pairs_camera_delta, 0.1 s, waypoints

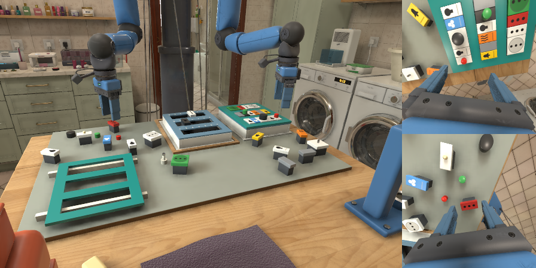R -312 -68 879, -2 91 41, -72 -30 63, 58. L 291 -122 917, -2 91 42, 3 -42 91, 94. Base. Camera 386, 2 -91 -41

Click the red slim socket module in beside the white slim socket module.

R: position x=+0 y=+14 z=+6 rotation rx=-0.2 ry=+0.5 rz=+0.4 | L: position x=+1 y=-1 z=+1 rotation rx=-0.1 ry=+0.5 rz=+0.2 | base forward=+0 left=+0 turn_left=+0.0
